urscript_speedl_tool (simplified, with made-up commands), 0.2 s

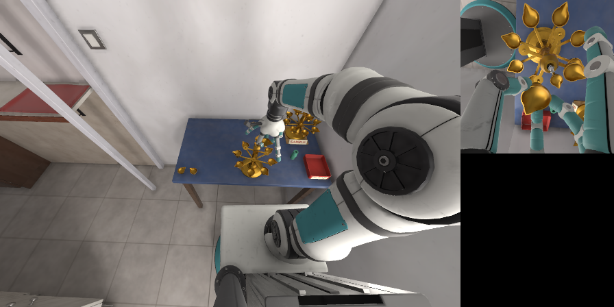R 163 551 430, -1 100 0, 76 0 65, 33, tips 0 -26 146, 93 -30 144, 14 19 146, -14 19 146, -100 -32 140. Base. Camera 846, 0 83 55, 100 0 0

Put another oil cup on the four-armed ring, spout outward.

speedl(in_tool([-0.048, 0.085, 0.117, 0.00, -0.01, -0.26]), a=5)
rq_move(226)
set_thumb([0.000, 0.000, 0.000])
set_index([0.000, 0.000, 0.000])
set_middle([0.000, 0.000, 0.000])
set_ring([0.000, 0.000, 0.000])
set_little([0.000, 0.000, 0.000])
set_base([0.000, 0.000, 0.00])
